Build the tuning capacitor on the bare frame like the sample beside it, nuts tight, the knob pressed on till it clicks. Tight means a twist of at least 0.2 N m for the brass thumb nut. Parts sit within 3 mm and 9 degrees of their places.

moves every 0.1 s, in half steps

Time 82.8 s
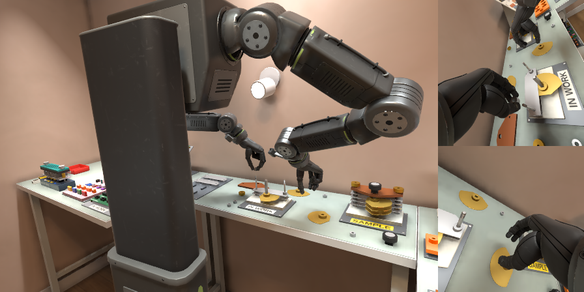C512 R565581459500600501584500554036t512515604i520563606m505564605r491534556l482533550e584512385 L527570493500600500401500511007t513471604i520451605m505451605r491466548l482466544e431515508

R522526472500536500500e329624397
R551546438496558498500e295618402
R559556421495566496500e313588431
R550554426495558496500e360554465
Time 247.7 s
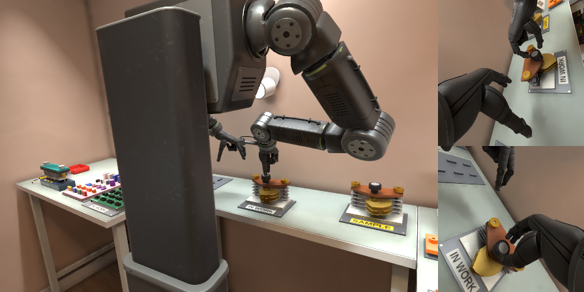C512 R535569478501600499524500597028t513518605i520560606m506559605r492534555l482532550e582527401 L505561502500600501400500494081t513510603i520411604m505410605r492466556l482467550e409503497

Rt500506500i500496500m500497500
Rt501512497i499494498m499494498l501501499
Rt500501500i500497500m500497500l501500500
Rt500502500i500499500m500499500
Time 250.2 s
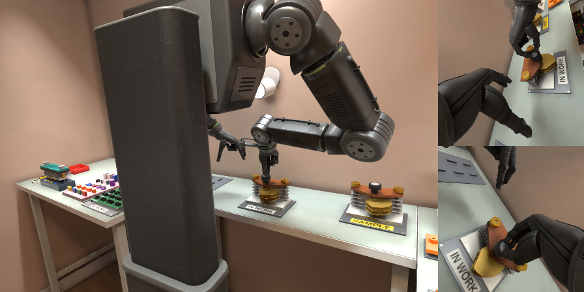C512 R535571479501600500524500597008t512529603i519549604m505549604r492534554l482533549e581528401 L505561502501600501400501494081t513510603i520411604m505410605r492466556l482467550e409504497

R501494497m500503501
R501492497t501497501i501504501l500500501
R500490496t501491501i501510501m500506501
Rt500488500i500513500m500512500
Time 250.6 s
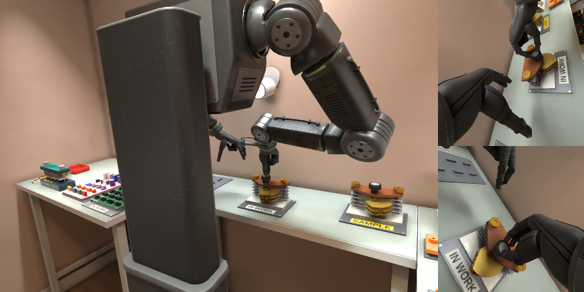C512 R535570479501600499524501597015t513525604i520554605m505553605r491534555l482533550e581528401 L505561502500600501400500494081t513510603i520411604m505410605r492466556l482467550e409503497

Rt500489500m500512500
hold
Rm500503500
hold
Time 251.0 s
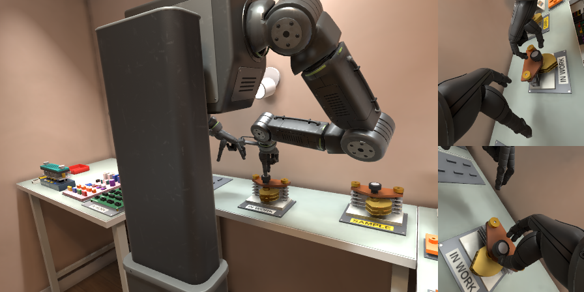C512 R535570478501600499524500597037t513515604i520565605m505565605r491534555l482533550e581528401 L505561502500600501400500494081t513510603i520411604m505410605r492466556l482467550e409503497

R499500498
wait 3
R501508497
R501518497
R501524497
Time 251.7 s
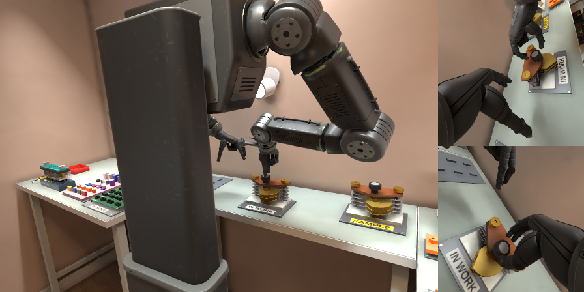C512 R535571478501600499524500597038t513514604i520565605m505565605r491534555l482533550e581528400 L505561502500600501400500494081t513510603i520411604m505410605r492466556l482467550e409503497

R501524497
R501516497
hold
R499502498
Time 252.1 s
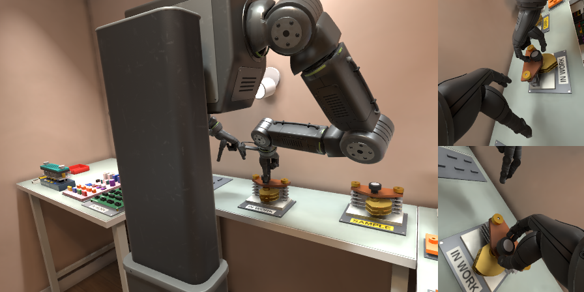C512 R535574478501600499524500597038t513514604i520565605m505565605r491534555l482533550e580529400 L505561502500600501400500494081t513510603i520411604m505410605r492466556l482467550e409503497

Rt500504500i500498500m500497500
Rt500506500i500492500m500495500
Ri500495500m500495500
Rt500505500i500495500m500495500
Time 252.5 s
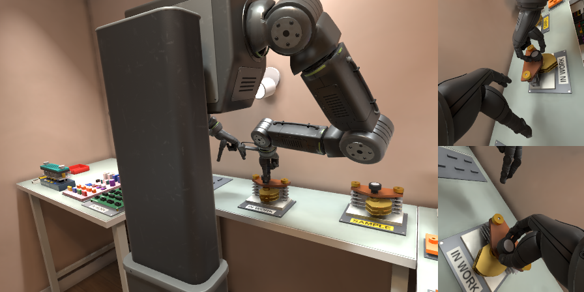C512 R535574478501600499524500597030t513518605i520561605m505561605r491534555l482533550e580529400 L505561502500600501400500494081t513510603i520411604m505410605r492466556l482467550e409503497

Rt500499500i500501500m500495500
Rt500504499i500497499m500499499l501500499
Rt500505499r500500498l501500498
Rt500506499i500496500m500499499
Rm500498500r500500497l500500498
R501498497l500500498
R501496497
R501494497r500501499
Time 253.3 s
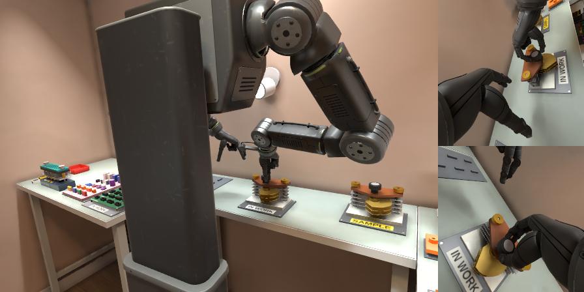C512 R535574478501600499524500597029t513518604i520560606m505560606r492534552l482533547e580529400 L505561502500600501400500494081t513510603i520411604m505410605r492466556l482467550e409503497

R499492498
hold
hold
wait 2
R501496497t500503500i500498500m500499500
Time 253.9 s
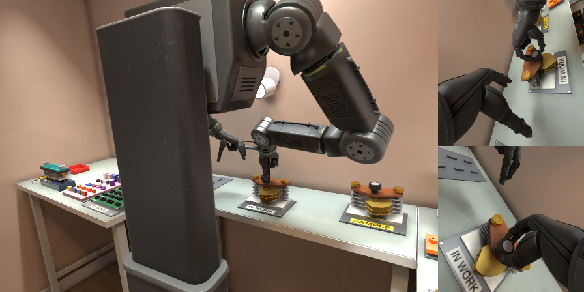C512 R535574478501600499524500597029t512518605i520560606m505560606r492535552l482533547e580529400 L505561502500600501400500494081t513510603i520411604m505410605r492466556l482467550e409503497

Rt501500500i500501500m500499500
Rt500499500m500501500
Rt500498500i500502500m500502500
Rt500498500i500502500m500503500
Rt500497500i500503500m500503500
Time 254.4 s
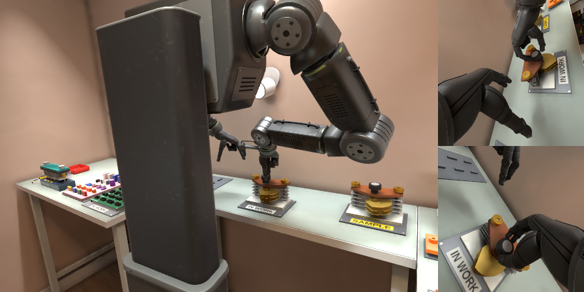C512 R535573478501600499524500597034t513516605i521563606m505562606r492535552l482533547e581528400 L505561502500600501400500494081t513510603i520411604m505410605r492466556l482467550e409503497

Rt500494500i500507500m500506500r500500502l500500501
Rt500495500i499505500r500499502
Ri499503499m500504499r500499502
Rr500500502l500500501
Rr500500502l500500501
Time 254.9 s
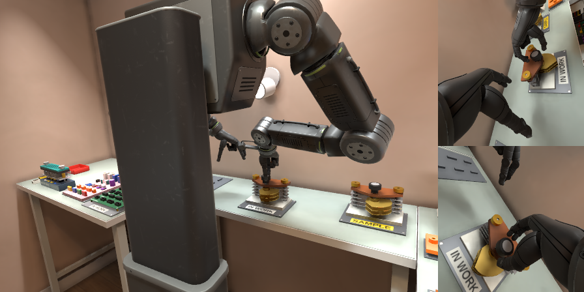C512 R535573478501600499524500597044t513511605i520568605m505568605r492534554l482533548e581528400 L505561502500600501400500494081t513510603i520411604m505410605r492466556l482467550e409503497

Rl500500501
R499498498l500500501
R499496498
R499488498l501500501
R501478497e508492509
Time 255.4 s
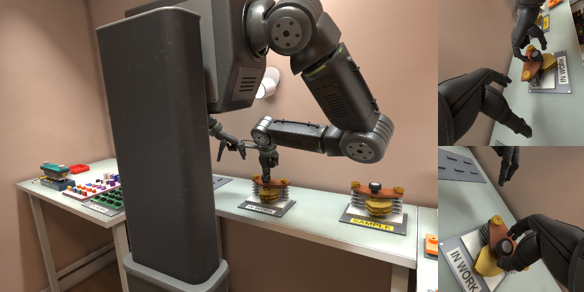C512 R535572478501600499524500597044t513511605i520568605m505568605r492534555l482533549e581528400 L505561502500600501400500494081t513510603i520411604m505410605r492466556l482467550e409503497

R506470494500498500500
R516464488500494500500
R535466476500486500500
R562470459500476500500
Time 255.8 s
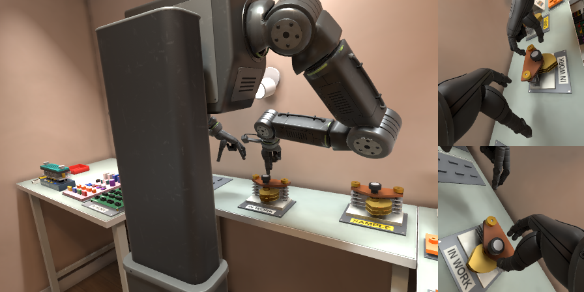C512 R538567476501600499520500598044t513511605i520568605m505568605r492534555l482533550e584526399 L505561502501600501400501494081t513510603i520411604m505410605r492466556l482467550e409503497

R584476443500462500500t500494500i500506500m500506500
R603478431498452501500t500489500i500511500m500511500
R610478427498448501500t500484499i500516500m500516500
R608478430501450502500t500483498i500514500m500517500e577378407
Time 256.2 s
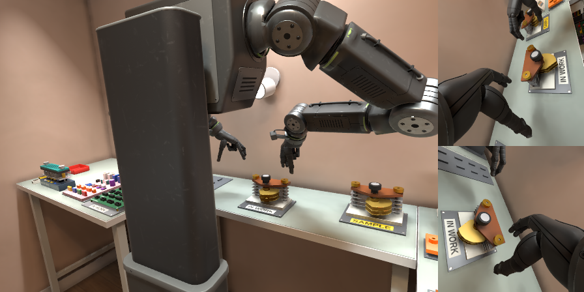C512 R554563466501600499494501600070t512498605i520582605m505581605r492534555l482533550e599512385 L505561502500600501400500494081t513510603i520411604m505410605r492466556l482467550e409503497

R591482438501460502500
R572486453501472502500i500505499m500506500
R546490469500484500500t500498500
R524494482
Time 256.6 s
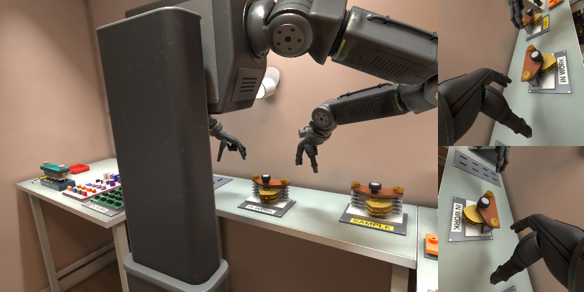C512 R566561459501600500478500598080t512489603i520589604m505590605r492534555l482533550e606497374 L505561502500600501400500494081t513510603i520411604m505410605r492466556l482467550e409504497

hold
hold
hold
hold
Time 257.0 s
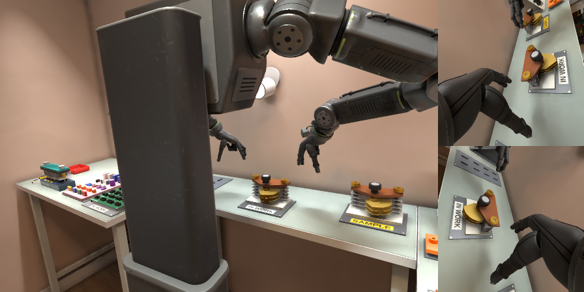C512 R566561458501600500477500597080t512489603i520589604m505590605r492534555l482533550e606496373 L505561502500600501400500494081t513510603i520411604m505410605r492466556l482467550e409504497

hold
hold
R497500499
hold
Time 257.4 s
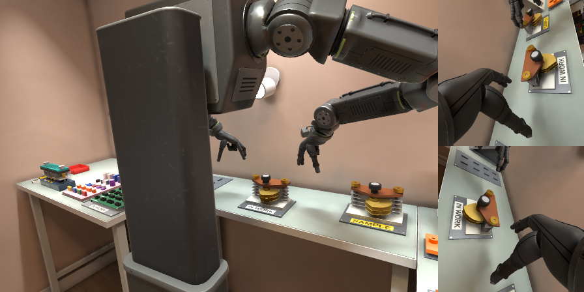C512 R566561458501600500477500597080t512489603i520589604m505590605r492534555l482533550e606496373 L505561502500600501400500494081t513510603i520411604m505410605r492466556l482467550e409504497

hold
hold
hold
hold
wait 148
done
